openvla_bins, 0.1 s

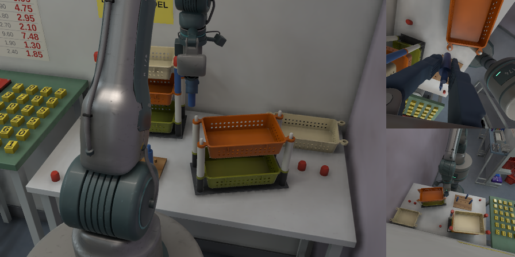R -3 -109 1103, -2 81 59, -3 59 -81, 19. Base. Camera 849, 1 -81 -59

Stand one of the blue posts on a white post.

128 129 129 128 128 128 28 128 128 128
